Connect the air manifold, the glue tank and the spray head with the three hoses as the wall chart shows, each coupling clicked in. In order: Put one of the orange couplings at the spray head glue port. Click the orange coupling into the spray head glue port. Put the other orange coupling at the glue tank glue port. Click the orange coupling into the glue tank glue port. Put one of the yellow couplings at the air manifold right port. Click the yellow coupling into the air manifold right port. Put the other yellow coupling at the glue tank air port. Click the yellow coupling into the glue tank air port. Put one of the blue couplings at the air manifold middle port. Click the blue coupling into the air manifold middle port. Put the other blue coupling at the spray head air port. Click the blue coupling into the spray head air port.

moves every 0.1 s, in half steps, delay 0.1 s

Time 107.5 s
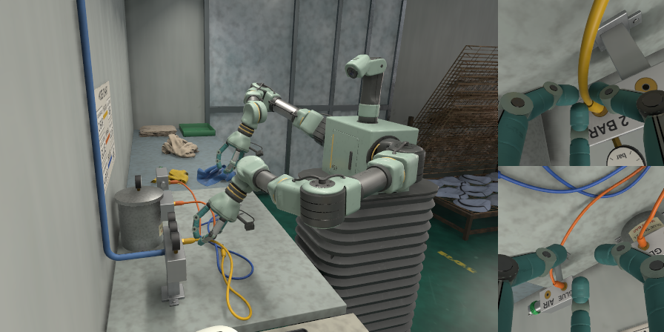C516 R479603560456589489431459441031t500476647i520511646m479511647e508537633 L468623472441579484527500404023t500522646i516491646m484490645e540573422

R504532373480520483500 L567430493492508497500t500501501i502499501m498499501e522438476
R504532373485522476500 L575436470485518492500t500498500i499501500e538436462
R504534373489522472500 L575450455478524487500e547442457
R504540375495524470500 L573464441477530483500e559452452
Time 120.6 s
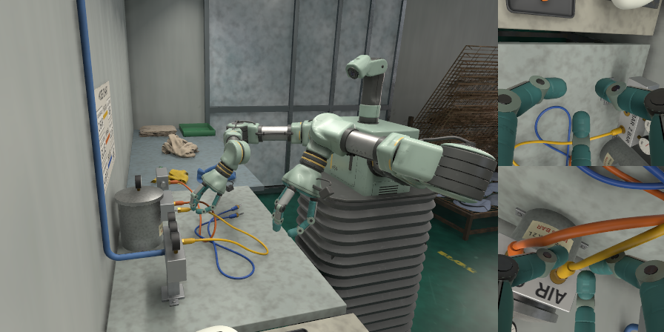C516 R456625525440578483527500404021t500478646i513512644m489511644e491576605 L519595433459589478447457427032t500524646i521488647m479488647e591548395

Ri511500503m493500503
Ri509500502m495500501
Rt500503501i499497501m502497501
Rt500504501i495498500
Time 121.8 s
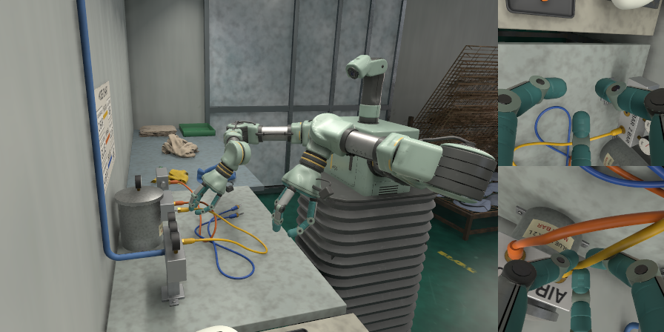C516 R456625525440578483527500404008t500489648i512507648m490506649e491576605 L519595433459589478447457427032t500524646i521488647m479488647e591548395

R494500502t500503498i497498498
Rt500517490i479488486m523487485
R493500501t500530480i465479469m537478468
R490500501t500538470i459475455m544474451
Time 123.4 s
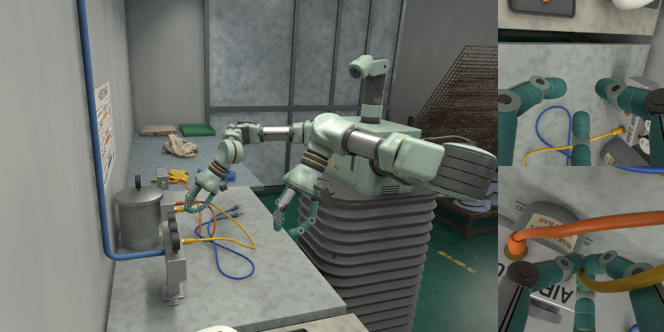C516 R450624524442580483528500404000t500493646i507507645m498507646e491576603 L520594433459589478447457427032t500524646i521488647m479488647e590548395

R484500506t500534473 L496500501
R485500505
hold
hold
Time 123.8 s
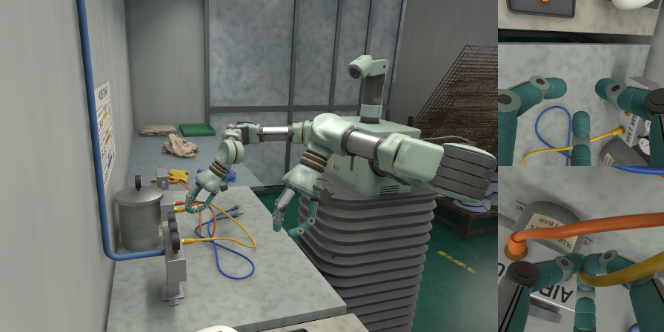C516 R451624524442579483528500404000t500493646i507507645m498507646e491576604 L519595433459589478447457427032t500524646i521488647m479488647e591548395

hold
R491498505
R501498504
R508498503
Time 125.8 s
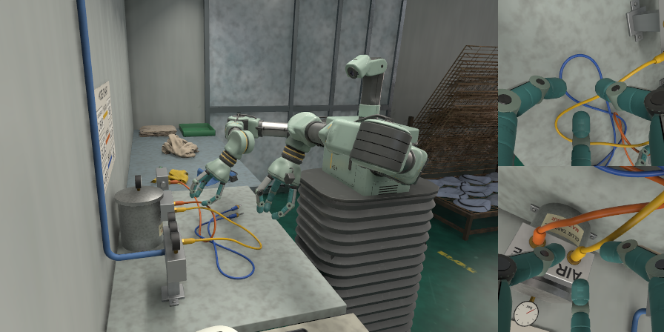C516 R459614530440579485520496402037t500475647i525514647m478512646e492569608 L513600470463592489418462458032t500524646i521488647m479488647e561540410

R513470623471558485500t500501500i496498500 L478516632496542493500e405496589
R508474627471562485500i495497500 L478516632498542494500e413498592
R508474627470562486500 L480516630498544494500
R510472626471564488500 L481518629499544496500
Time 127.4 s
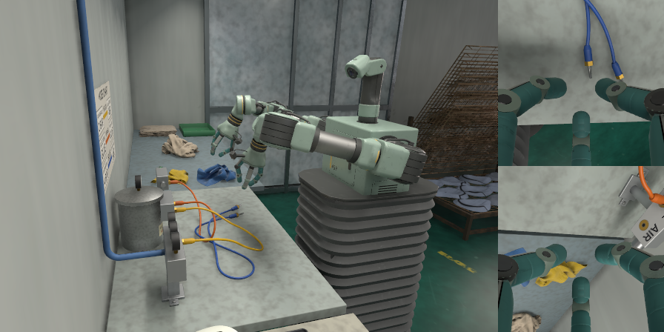C516 R467597618452587513412453495032t500476647i520512647m479512647e535562665 L497614564472594519424467556032t500524646i521488647m479488647e520548483

R503490529496518501500 L498502531501512502500
R503492513
L503498500
R503496497
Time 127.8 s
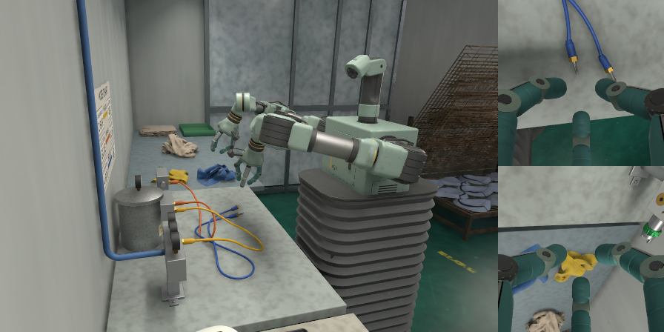C516 R467596622453587515412452503032t500476647i520512647m479512647e537562666 L497615568473594521427466560032t500524646i521488647m479488647e520549486

hold
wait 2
R505496496 L502498496
R505496493 L503498495
hold
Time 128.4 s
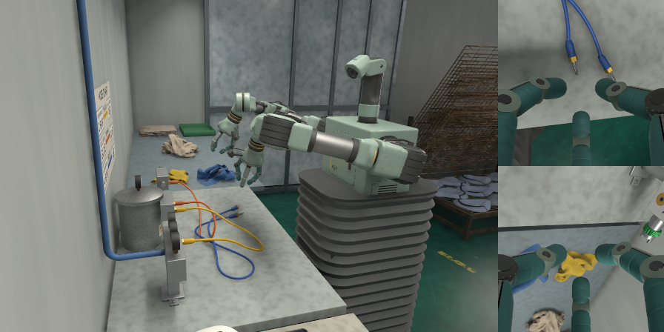C516 R467596622453587515412452503032t500476647i520512647m479512647e537562666 L497615568473594521427466560032t500524646i521488647m479488647e520549486

hold
hold
hold
B500497500
B500488500
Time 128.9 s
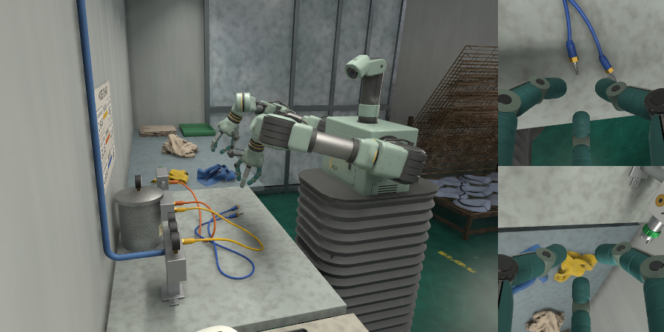C516 R467596622453587515412452503032t500476647i520512647m479512647e537562666 L497615567473594521427466560032t500524646i521488647m479488647e520549486

B500475500
B500462500
B501454500
B501452500
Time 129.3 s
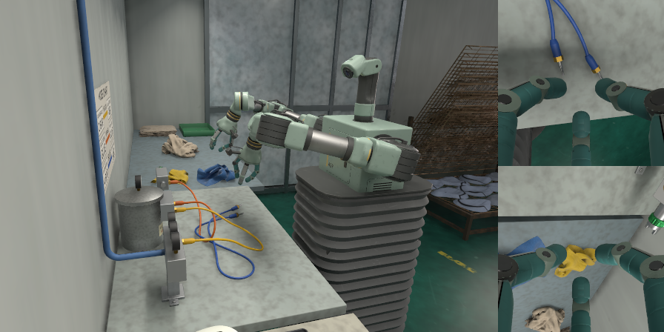C516 R464596631453587516412452503032t500476647i520512647m479512647e535562674 L494614577473594521427465560032t500524646i521488647m479488647e518549494

B501456500
B500466500
B500481501
hold
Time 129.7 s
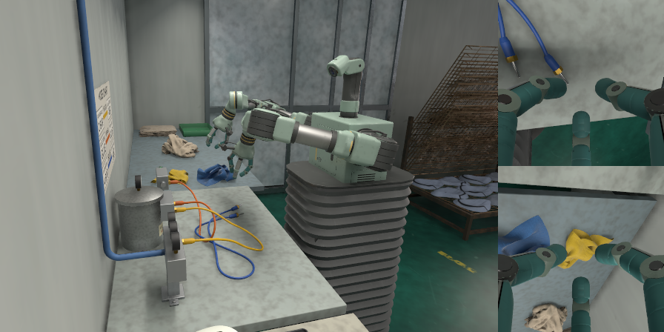C516 R459597650453587515412452503032t500476647i520512647m479512647e528562693 L489615595473594520427466560032t500524646i521488647m479488647e513549511

hold
hold
hold
L501500510
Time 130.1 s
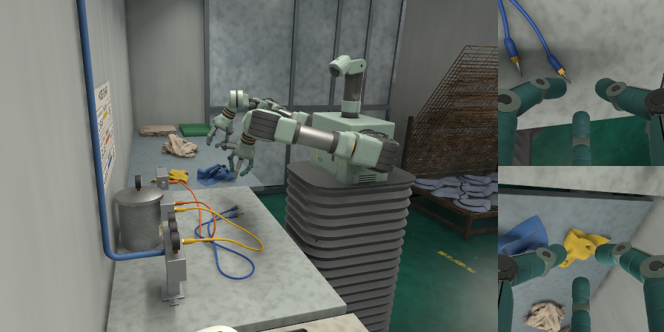C516 R459596647453587515412452503032t500476647i520512647m479512647e529562692 L489614592473594521427465559032t500524646i521488647m479488647e513549511

hold
hold
hold
hold
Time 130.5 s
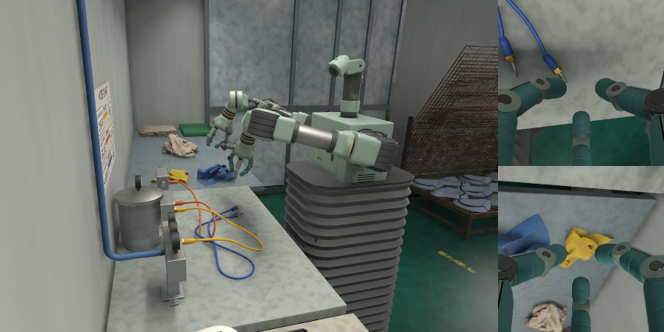C516 R459596648453587515412452503032t500476647i520512647m479512647e529562693 L489615594473594521427466560032t500524646i521488647m479488647e513549512

hold
hold
hold
L503512500495500494500
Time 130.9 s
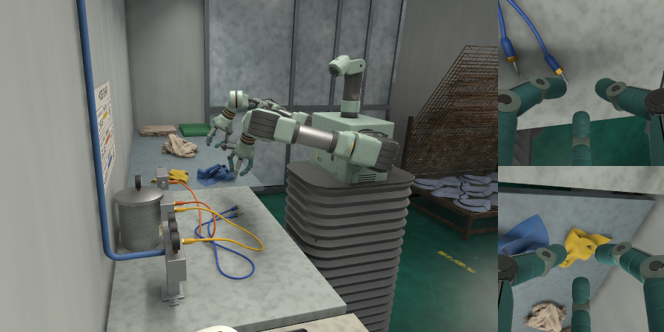C516 R459596648453587515412452503032t500476647i520512647m479512647e529562692 L489615593473594521427466560032t500524646i521488647m479488647e513549512

R503496497 L502530499490500488500
L500554500483500477500
L500568503479500473500
L501574504478500471500
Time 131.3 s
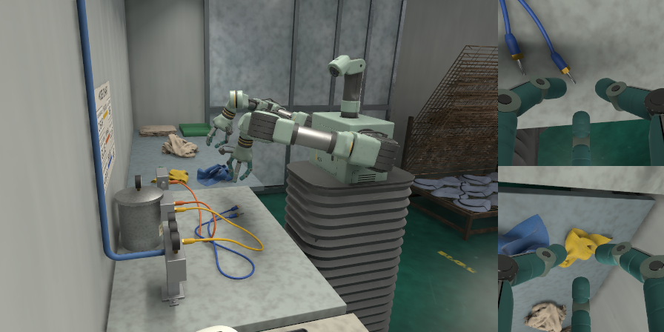C516 R459596648453587515412452503032t500476647i520512647m479512647e529562692 L489623593484598513424479562032t500524646i521488647m479488647e512553518

L501570504479500473500
L500556503483500477500e502572551
L500540500489500483500e499592533
L503522497492500491500e499576517
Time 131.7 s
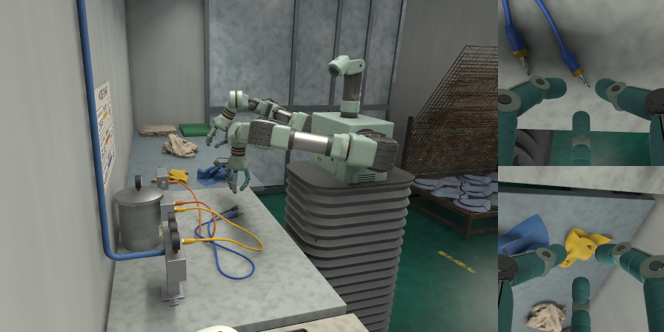C516 R459596648453587515412452503032t500476647i520512647m479512647e529562692 L489634594498600502423498563032t500524646i521488647m479488647e512565527

hold
L503500497
hold
hold
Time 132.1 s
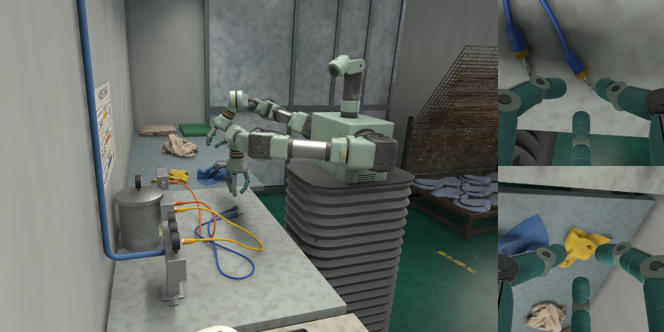C516 R459596648453587515412452503032t500476647i520512647m479512647e529562692 L489635594500600500423500563032t500524646i521488647m479488647e512569528

L502516493500498500500
L501536486500496500500
L499558480
L497562479501496502500
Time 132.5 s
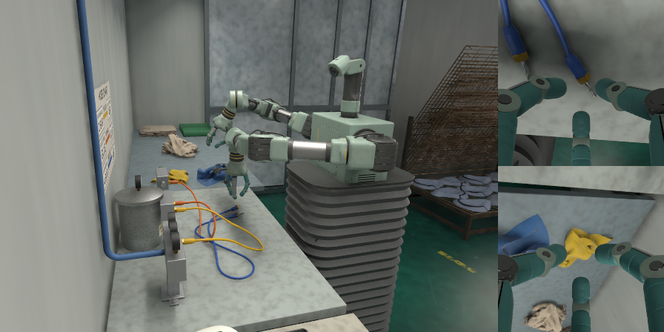C516 R459596648453587515412452503032t500476647i520512647m479512647e529562692 L489641592500600500422500562032t500524646i521488647m479488647e512573526

L499556483501496502500
L501544489
L503534495
L503528497
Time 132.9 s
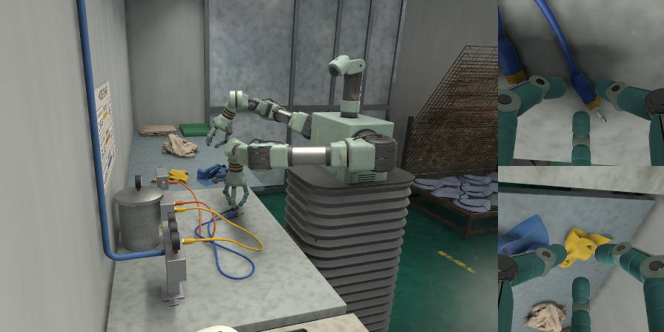C516 R459596648453587515412452503032t500476647i520512647m479512647e529562692 L488650590500600500421500561032t500524646i521488647m479488647e512579525

L503516497
hold
hold
Lt500496500i497502500m504502500
Lt500495500i496502500
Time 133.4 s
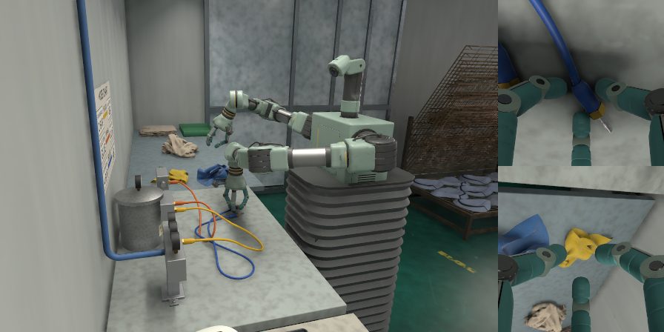C516 R459596648453587515412452503032t500476647i520512647m479512647e529562692 L488652590500600500421500561031t500524646i521488646m479489646e513580525

Li496502500m504502500
Lt500495500i496502500m504502500
Lt500501500i496502500m501500500
Lt500499500i499500500
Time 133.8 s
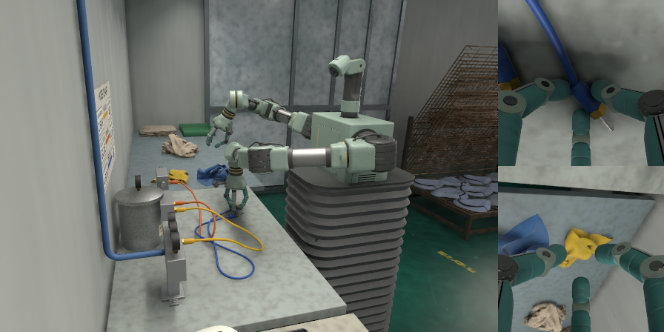C516 R459596648453587515412452503032t500476647i520512647m479512647e529562692 L488652590500600500421500561024t500520647i516490647m482490647e513580525

Lt500486493i483510490m518510490
Lt500472484i469518476m532519476
Lt500464475i462523463m538523464
Lt500469479i474521476m521518481
Lt500469479i479521480m523518478
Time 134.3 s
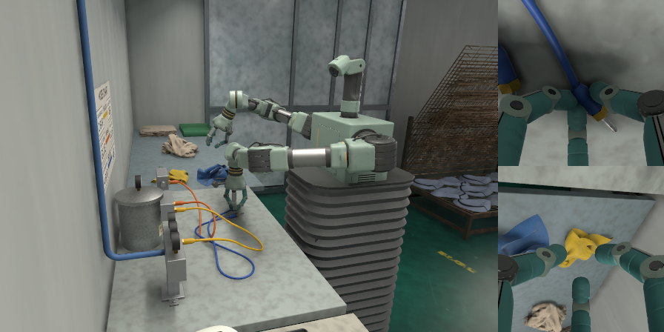C516 R459596648453587515412452503032t500476647i520512647m479512647e529562692 L488652590500600500421500561008t500517646i505492642m495493641e513580525

Lt500468478i479521479
Li478522478m524519477
Lt500467477i477523476m524519475
L504494499500498500500t500467476i477524475m525520474
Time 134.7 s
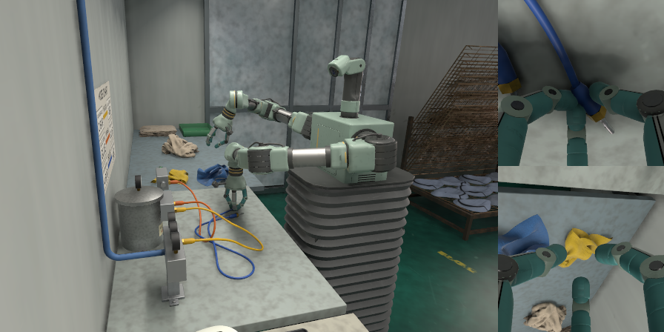C516 R459596648453587515412452503032t500476647i520512647m479512647e529562692 L488652590500600500421500561008t500517646i506492642m496492641e513580525

L511478491500494500500t499466475m525520473
L522458479500488500500i476525474m526520473
L539448453500482500500t499466475m526520472
L557452428500476500500t500467477i470521469
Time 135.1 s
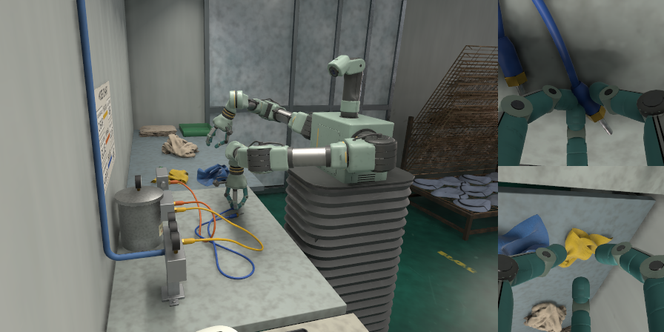C516 R459596648453587515412452503032t500476647i520512647m479512647e529562692 L490649588500600500418500557008t500517645i507492642m497492641e511577520

L569466405500472500500e494496395
L572478394500470500500
L573488388502468499500
L570492385499466498500
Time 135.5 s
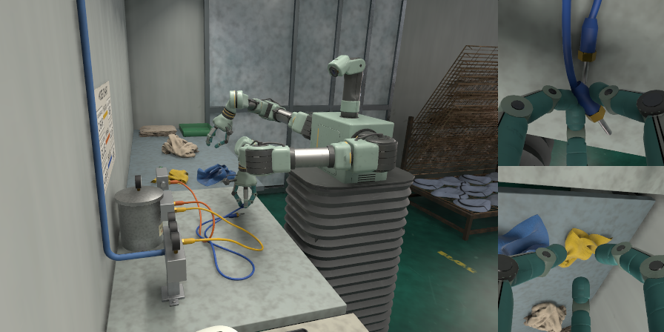C516 R459596648453587515412452503032t500476647i520512647m479512647e529562692 L501643572499600500409499543008t500517645i506492642m497492641e511577500

L566492383499462498500
L562492381499458498500
L556494378500454500500
L552494376499450498500
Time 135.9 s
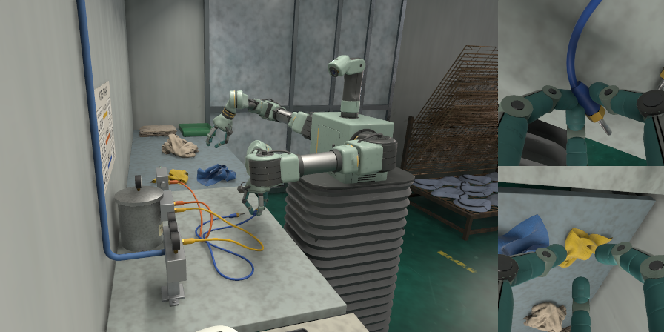C516 R459596648453587515412452503032t500476647i520512647m479512647e529562692 L512642551499600500402499520008t500517645i506492642m497492641e516578478

L548494375499448498500
L543494374499444498500
L536490372500442500500
L529486370500440500500
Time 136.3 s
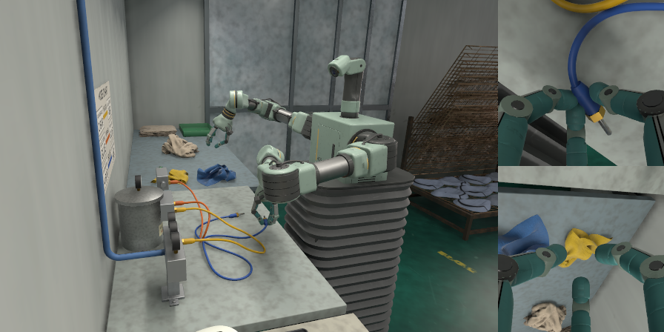C516 R459596648453587515412452503032t500476647i520512647m479512647e529562693 L520641529499600500401499488008t500517645i506492642m497492641e527580457

L520482370500440500500
L510478370499438498500
L502474370499436498500
L495468370499434498500
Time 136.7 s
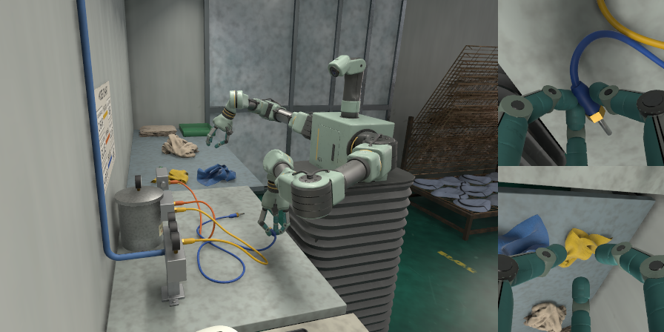C516 R459596648453587515412452503032t500476647i520512647m479512647e529562693 L523638507500600500412500452008t500517645i506492642m497492641e545578437

L486466373500434500500
L476466376500432500500
L458466383500432500500
L439466394497430500500
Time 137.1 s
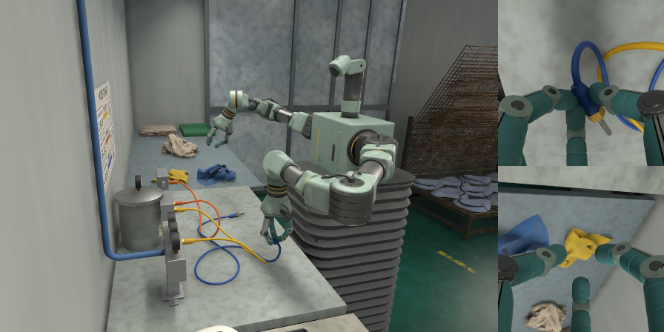C516 R459596648453587515412452503032t500476647i520512647m479512647e529562693 L520633484500600501439500421008t500517645i506492642m497492641e562575426

L415464415497434500500
L398466432497436500500
L386468447500440500500
L383468455500444500500
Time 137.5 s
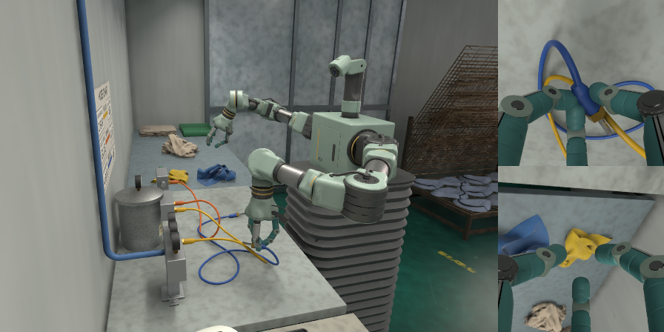C516 R459596648453587515412452503032t500476647i520512647m479512647e529562693 L504627469501600500475500403008t500517645i506492642m497492641e559572428

L388474461498450501500
L398482466498456501500
L412494470498464501500
L423500474498472501500
